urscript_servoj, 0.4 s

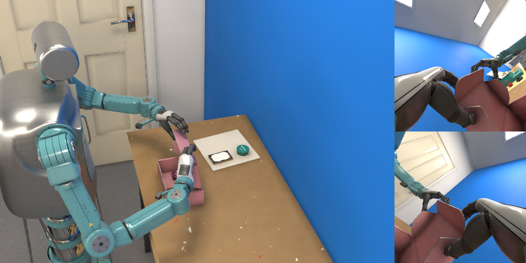R joints 14 22 -13 98 110 -47 -82, 487 -84 999, 43 74 -52, 20 49 85, 75, tips 14 1 124, 22 91 125, 4 91 125. L joints 23 37 -34 97 136 -32 -97, 489 76 999, 42 -74 -53, -20 49 -85, 75, tips 14 -1 124, 21 -92 126, 4 -91 125. Torso joints 357. Base. Camera 146 -1442 2183, 21 77 -60, 97 -26 0
servoj([0.2510, 0.3794, -0.2193, 1.7139, 1.9148, -0.8246, -1.4323]) # right
rq_move(57) # right
set_thumb([0.014, 0.001, 0.124]) # right
set_index([0.022, 0.091, 0.125]) # right
set_middle([0.004, 0.091, 0.125]) # right
servoj([0.4033, 0.6386, -0.5877, 1.7011, 2.3746, -0.5542, -1.6979]) # left
rq_move(57) # left
set_thumb([0.014, -0.001, 0.124]) # left
set_index([0.021, -0.092, 0.126]) # left
set_middle([0.004, -0.091, 0.125]) # left
set_torso([0.357])
set_base([0.000, 0.000, 0.0000])

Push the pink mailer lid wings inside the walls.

servoj([0.2806, 0.4041, -0.2469, 1.7055, 1.9016, -0.9136, -1.5197]) # right
rq_move(62) # right
set_thumb([0.016, 0.003, 0.125]) # right
set_middle([0.005, 0.091, 0.125]) # right
servoj([0.4399, 0.6560, -0.6176, 1.6934, 2.3159, -0.6448, -1.7503]) # left
rq_move(61) # left
set_thumb([0.016, -0.003, 0.125]) # left
set_index([0.021, -0.091, 0.126]) # left
